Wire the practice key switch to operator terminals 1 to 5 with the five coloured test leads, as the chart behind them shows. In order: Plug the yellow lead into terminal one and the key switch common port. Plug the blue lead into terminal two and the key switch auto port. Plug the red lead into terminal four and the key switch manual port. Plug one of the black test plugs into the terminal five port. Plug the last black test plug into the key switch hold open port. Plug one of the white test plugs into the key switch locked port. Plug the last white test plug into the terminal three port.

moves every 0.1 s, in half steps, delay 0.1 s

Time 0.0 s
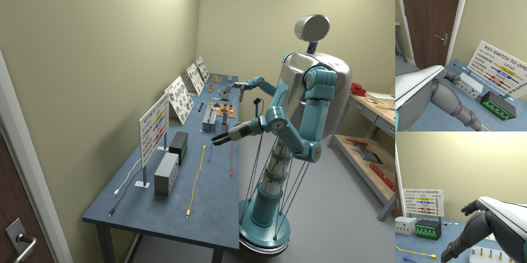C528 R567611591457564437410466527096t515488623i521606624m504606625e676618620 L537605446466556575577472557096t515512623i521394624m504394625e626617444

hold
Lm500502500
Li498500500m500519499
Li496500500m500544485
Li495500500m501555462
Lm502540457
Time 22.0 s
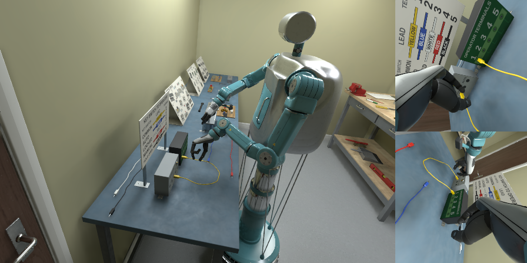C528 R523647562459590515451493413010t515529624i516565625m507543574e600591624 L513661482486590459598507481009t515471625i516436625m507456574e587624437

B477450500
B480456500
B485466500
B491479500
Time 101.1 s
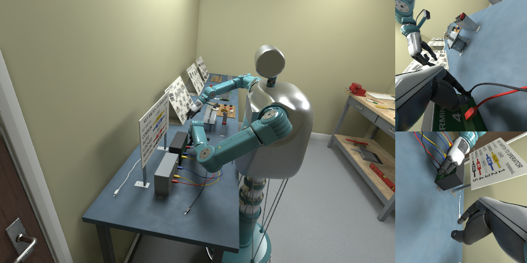C528 R498657592462590521439493421010t516529624i515565625m506543574e591595630 L501676538471595511488508401000t516464624i517446626m507455563e523633439

L482502496
L486500496
L485498497
L484500500
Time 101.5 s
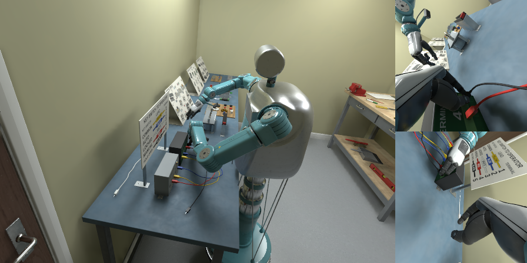C528 R497657592462590521439493421010t516529624i515565625m506543574e591595631 L500676538471595511488508401000t515464624i516445626m507455563e523633439

L482500501
hold
L482502501
hold
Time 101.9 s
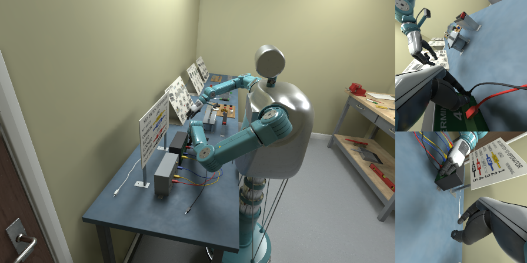C528 R498657592462590521439493421010t516529624i515565625m506543574e591595630 L499676538472595511488508401000t516464624i517446626m507455563e523633439

L481502499
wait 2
L487502498t501480492i504520491
L492502498t499500500i500501500
L495502498t500501500i500499500
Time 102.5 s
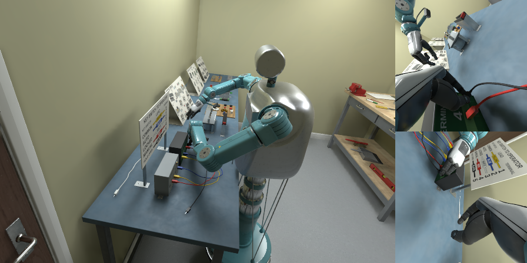C528 R498657592462590521439493421010t516529624i515565625m506543574e591595630 L500676538471595511488508401000t516465624i516445626m507455563e523633439

L497502499t500501500i500499500
L501502502t500502499i500499499
L503500501t500502500i500498500
L504494500t499506500i499492499m500501504
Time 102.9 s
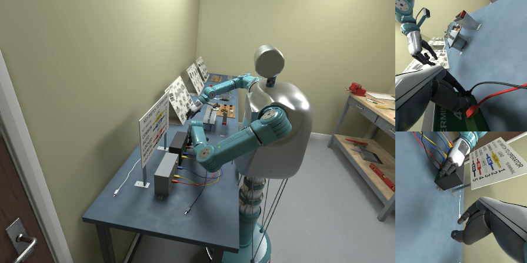C528 R497657592462590521439493421010t516529624i515565625m506543574e591595631 L499676538471595511488507401003t516467624i516443626m507455563e523633439

L506486499
L508476498t499502500m500501508
L514466497i500498500m500500505
L519460494m500499504
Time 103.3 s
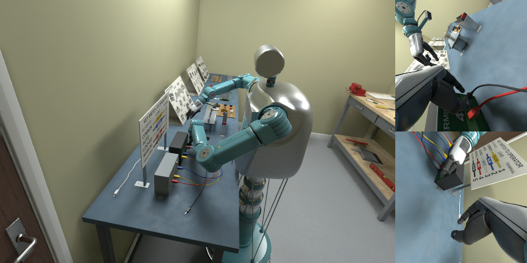C528 R497657592462590521439493421010t516529624i515565625m506543574e591595631 L500673538471595511488507401011t515472624i515436625m507456568e523633439

L526458490m500500502
L535456490498496501500i500501500m499500502
L543454483498492501500m499500502
L535460456499488503500m500500502
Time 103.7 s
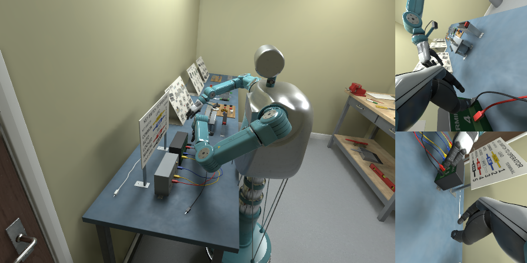C528 R497657592462590521439493421010t516529624i515565625m506543574e591595631 L506664536470595510489507401010t515471624i515435625m507456572e522632437

L522472424499486503500m500500502
L502488405499486503500
L487502398499488503500
L481510396497488504500
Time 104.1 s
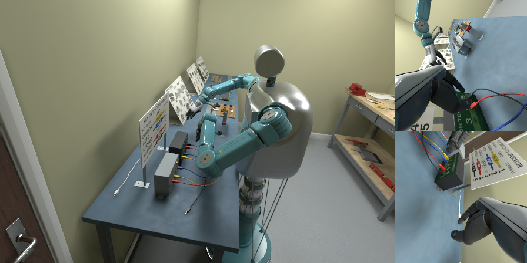C528 R497657592462590521439493421010t516529624i515565625m506543574e591595631 L510658522467594507498507400010t515471624i516436625m506456574e523632426

L478510395497488504500
L478512395499486503500
L478512395499486503500
L477512396499488503500
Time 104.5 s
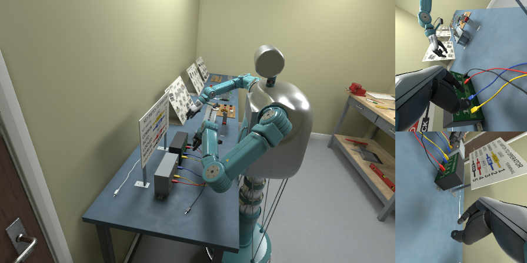C528 R497657592462590521439493421010t516529624i515565625m506543574e591595630 L506660501464593504507507400010t515471624i516436625m506456574e530631405

L472512399497488504500
L467510399497488504500
L467508399499488503500
L472508396499488503500
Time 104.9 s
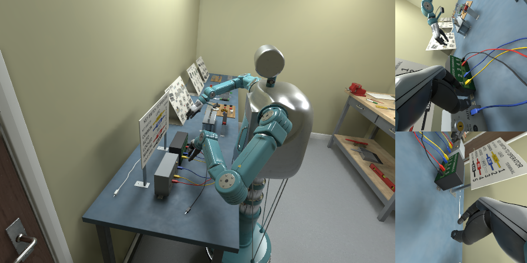C528 R497657592462590521439493421010t516529624i515565625m506543574e591595630 L500662479462592500516506401010t515471624i516436625m506456574e540623386

L479510397499486503500
L487510395499486503500
L494510394499488503500
L490510396499488503500
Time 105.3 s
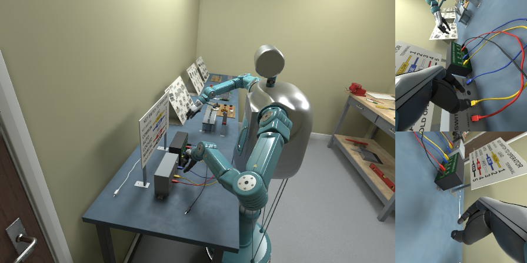C528 R497657592462590521439493421010t516529624i515565625m506543574e591595630 L496664458460592496525506403010t515471624i516436625m506456574e551612372

L484510397499488503500
L482510402497488504500
L482510409499488503500
L485508424499490503500
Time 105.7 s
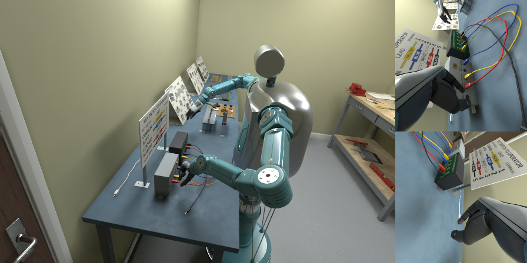C528 R497657592462590521439493421010t516529624i515565625m506543574e591595630 L493666436459591492533506406010t515471624i516436625m506456574e561598364

L486506437499492503500
L489504451498494501500
L493504463498496501500
L496502480
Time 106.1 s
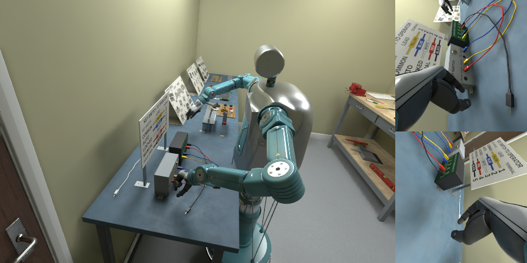C528 R497657592462590521439493421010t516529624i515565625m506543574e591595631 L490667422458590489538507408010t515471624i516436625m506456574e565592362

L499502494500498500500
hold
hold
hold
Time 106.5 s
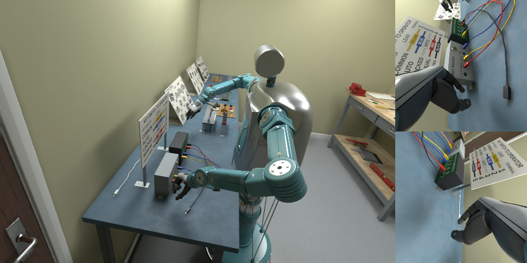C528 R497657592462590521439493421010t516529624i515565625m506543574e591595631 L490668420458590488539507408010t515471624i516436625m506456574e566591362

R500496500 L500496500
R500482500e503490498 L500482500e503484501
R500464500e505476497 L500464500e504470500
R503452501e505464497 L502452499e507460501
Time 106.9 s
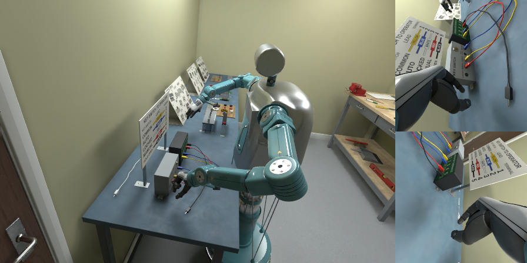C528 R497654592462590521439493421010t516529624i515565625m506543574e591594630 L490665420458590488539507408010t515471624i516436625m506456574e566590362

R502446499e506462499 L502446499e506456499
R500448500e505464497 L500448500e506458499
R498454501e503466498 L498452501e504462500
R498462501e503470498 L500462500e504466500
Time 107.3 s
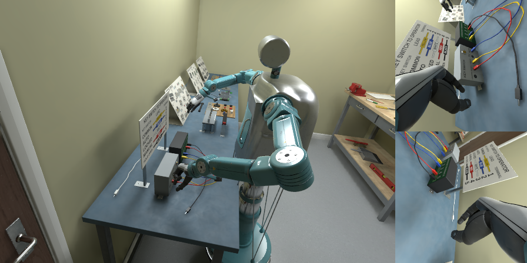C528 R497644592462590521439493421010t516529624i515565625m506543574e593586630 L490654420458590488539507408010t515471624i516436625m506456574e568581362

R500464500e503472496 L500464500e503468501
R500472500e503474496 L500472500e504472503
R500484500e503486496
hold
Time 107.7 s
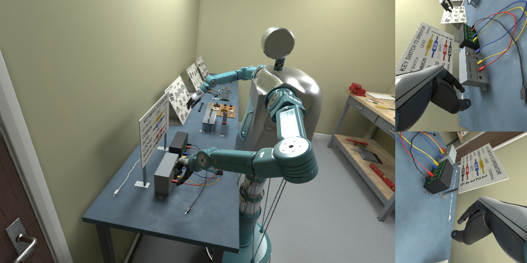C528 R497637592462590521439493421010t516529624i515565625m506543574e593580629 L490647420458590488539507408010t515471624i516436625m506456574e568574362

hold
hold
hold
hold
R500500500 L509508500500494500500
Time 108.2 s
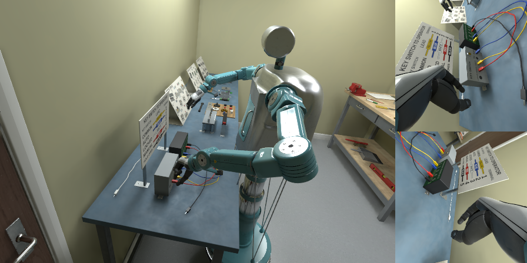C528 R497637592462590521439493421010t516529624i515565625m506543574e593580629 L490647420458590488539507408010t515471624i516436625m506456574e568574362

L518520499500486500500
L530532500500476500500
L534538499500470500500
L537542500502466499500e517532502
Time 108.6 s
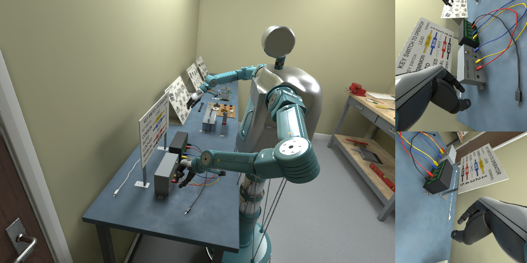C528 R497637592462590521439493421010t516529624i515565625m506543574e593580629 L493651419459590484548506412010t515471624i516436625m506456574e569574362

L537546500503464501500e521544504
L534550499501462502500
L526552502501462502500
L522552502500464500500
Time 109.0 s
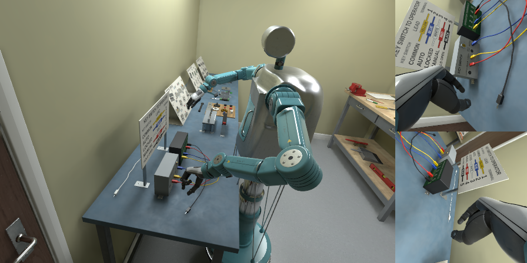C528 R497637592462590521439493421010t516529624i515565625m506543574e593580629 L501661419464590476568507427010t515471624i516436625m506456574e573583363

L513550499499468498500
L507544501499474498500
L503540501500478500500
L501530502500482500500
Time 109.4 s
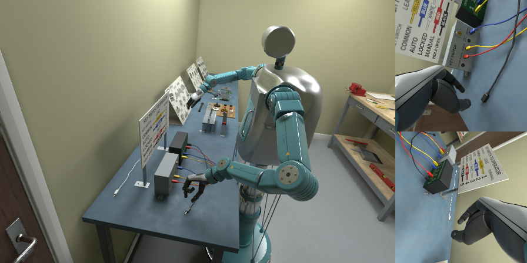C528 R497637592462590521439493421010t516529624i515565625m506543574e593580629 L504671419471590468583507445010t515471624i516436625m506456574e577597368

L500520500500488500500
L498510501500494500500
hold
hold
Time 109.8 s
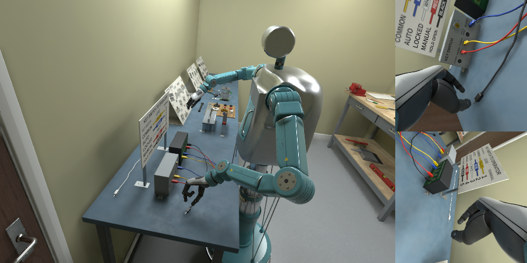C528 R497637592462590521439493421010t516529624i515565625m506543574e593580629 L504676419474590466588507453010t515471624i516436625m506456574e579603371

L500500500
hold
L500508500500502500500
L502522499500504500500
L502534499500506500500
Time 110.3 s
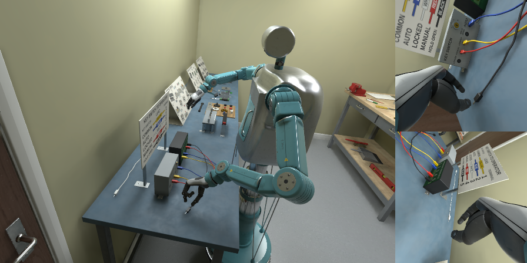C528 R497637592462590521439493421010t516529624i515565625m506543574e593580629 L504677419474590466588507452010t515471624i516436625m506456574e579604371

L502540499500506500500
L501538502500506500500
L501530502
L500520500
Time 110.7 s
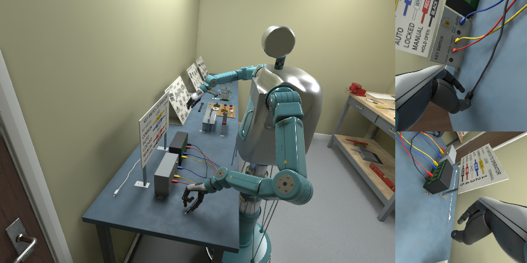C528 R497637592462590521439493421010t516529624i515565625m506543574e593580629 L504685419473590467586507449010t515471624i516436625m506456574e580607373

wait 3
Lt501499500
Lt501497500i500503500
hold
Lt501497500i500504500
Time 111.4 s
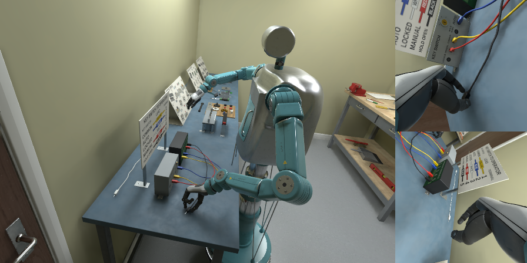C528 R497637592462590521439493421010t516529624i515565625m506543574e593580629 L505686419473590467585507449009t514470624i516436625m506456574e581609374

Lt501497500i500504500
Li500504500
Lt501497500i501504500
Lt501497500i501504500
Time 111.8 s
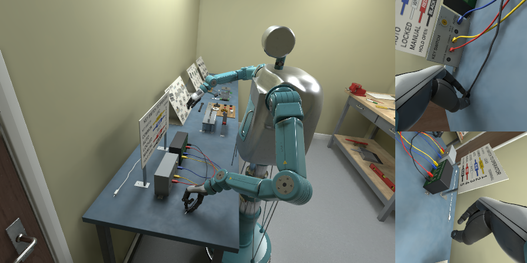C528 R497637592462590521439493421010t516529624i515565625m506543574e593580629 L505686419473590467585507449004t514467624i516441625m506456574e581609374

Lt501496500i501504500
Lt501499499i500502499
Lt501494498i500506497m500500498
Lt502489496i502511495m500500497
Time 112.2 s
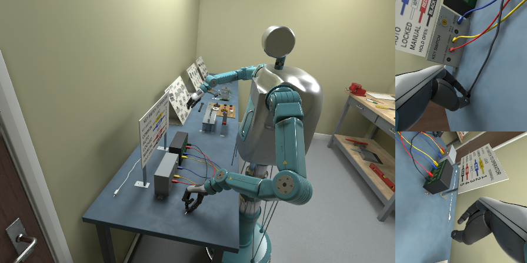C528 R497637592462590521439493421010t516529624i515565625m506543574e593580629 L504686419473590467585507449002t514466624i516443626m506456574e581609374

Lt501492498i501507498m500500497
Lt501495499i500503499m500500497
Lm500500497
Lm500500497
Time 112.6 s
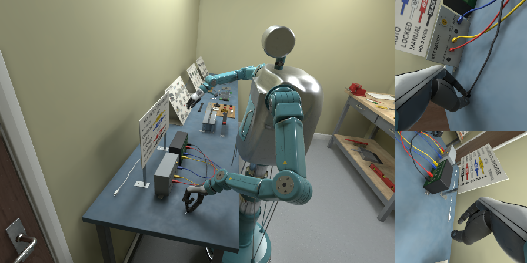C528 R497637592462590521439493421010t516529624i515565625m506543574e593580629 L505686419473590467585507449001t514466624i516444625m506456571e581609374

Lm500500497
hold
L500494500500502500500m500500497
L500482500500510500500
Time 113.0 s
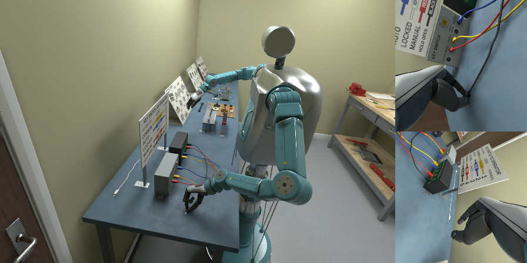C528 R497637592462590521439493421010t516529624i515565625m506543574e593580629 L505686419473590467585507449001t514466624i516444625m506456567e581609374

L500466500500518500500
L500450500500526500500
L501444506500532500500
L501446513500536500500
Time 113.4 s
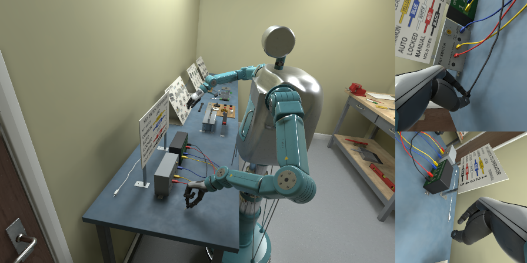C528 R497637592462590521439493421010t516529624i515565625m506543574e593580629 L504678419468590471577507437001t515466624i516444625m506456565e579601370

L501452522500538500500t501496499
L501460531500538500500
L500468541500538500500
L500476550500538500500
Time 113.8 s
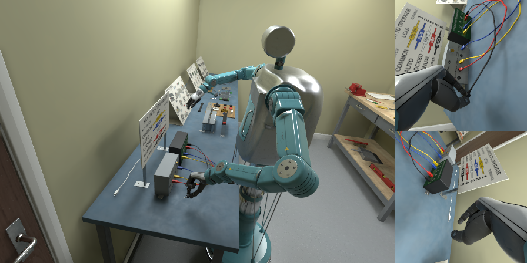C528 R497637592462590521439493421010t516529624i515565625m506543574e593580629 L505669425461590480557507418001t515466624i516444625m506456565e574590365

L500482557502536499500
L501488564502536499500
L501492568500538500500
L502494570500538500500
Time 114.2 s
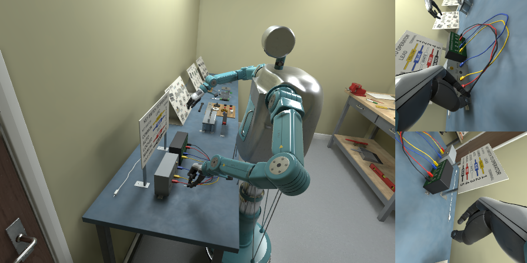C528 R497637592462590521439493421010t516529624i515565625m506543574e593580629 L505666438458590491534507406001t515466624i516444625m506456565e568589366

L502494570500538500500
L501494568500538500500
L498498567500538500500
L495504562501538497500
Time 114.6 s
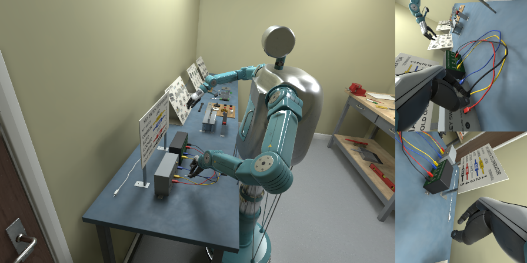C528 R497637592462590521439493421010t516529624i515565625m506543574e593580629 L505664452457590503508507401001t515466624i516444625m506456565e559592370

L490510556501534497500
L481520547500526500500
L476532539500516500500
L472540527500508500500e460516536
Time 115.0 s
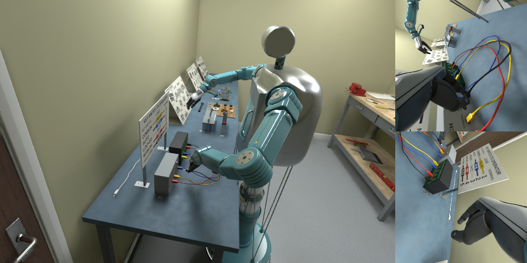C528 R497637592462590521439493421010t516529624i515565625m506543574e593580629 L502668464459590512486507401001t515466624i516444625m506456565e548594377

L472540516
L477534508
L486522503
L493510499
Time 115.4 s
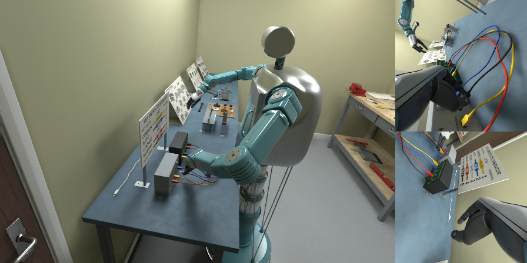C528 R497637592462590521439493421010t516529624i515565625m506543574e593580629 L497675467459591513484507401001t515466624i516444625m506456565e541597383

hold
L500500500
hold
hold
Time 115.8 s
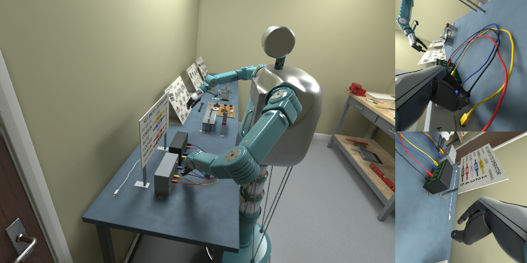C528 R497637592462590521439493421010t516529624i515565625m506543574e593580629 L496676467459590513484507401001t515466624i516444625m506456565e540597384

L497500502
L495500503
L490500503
L490500503
L492498502
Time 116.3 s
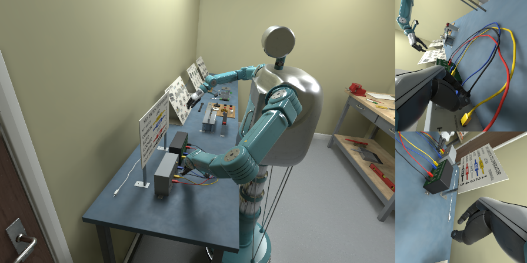C528 R497637592462590521439493421010t516529624i515565625m506543574e593580629 L495676467459590513484507401001t515466624i516444625m506456565e540597385

L492498502
L491500500
L491502500
L494500501
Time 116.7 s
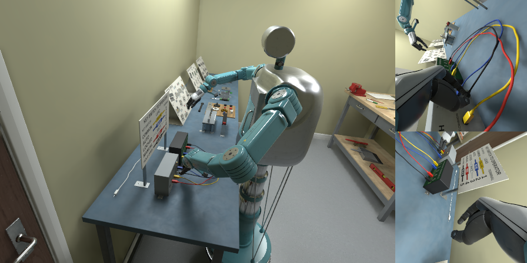C528 R497637592462590521439493421010t516529624i515565625m506543574e593580629 L493676468459590513484507401001t515466624i516444625m506456565e539597385

L494500501
hold
hold
hold
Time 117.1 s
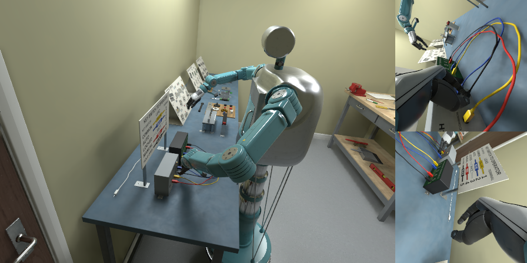C528 R497637592462590521439493421010t516529624i515565625m506543574e593580629 L492676468459591513484507401001t515466624i516444625m506456565e538598386

L496498500t500492498i501507498
L494498501499500498500t500489496i502510496m500500499
L491498500t500488496m500499498
L489500501t500486495i502513495
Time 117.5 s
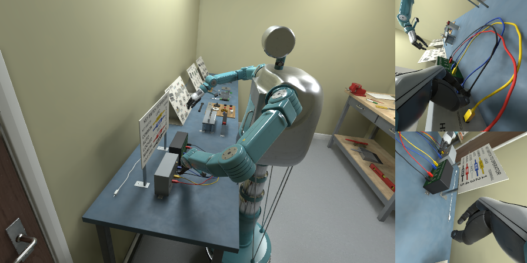C528 R497637592462590521439493421010t516529624i515565625m506543574e593580629 L492676468460591512484507401000t515465624i516444625m506456565e538597386

L489500501t501483494i503516494
L489500501t501481493i503518493m500500499
L489500501t501478492i503521491
Lt502476490i503523489
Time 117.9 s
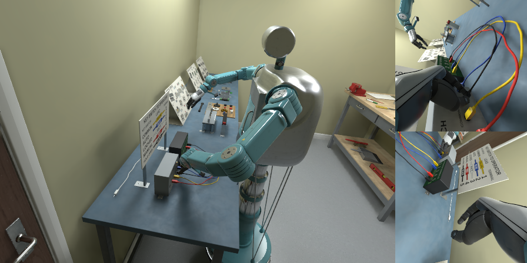C528 R497637592462590521439493421010t516529624i515565625m506543574e593580629 L490676468460591512484506401000t515464623i518445625m506455563e537597387

Lt502475489i503525487
hold
hold
L492500502t504467483i506532481
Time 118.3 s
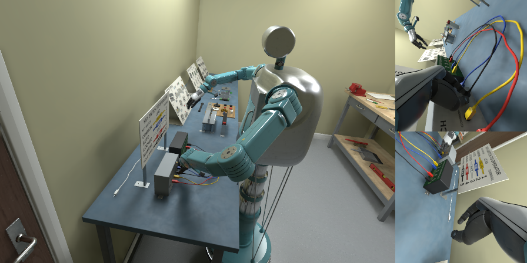C528 R497637592462590521439493421010t516529624i515565625m506543574e593580629 L490676468460591512484506401000t515464623i517445625m506455563e537598387

L487498501500498500500t504466482i506534479
L482498501t505466481
L480498502500496500500i507535478
L480500502
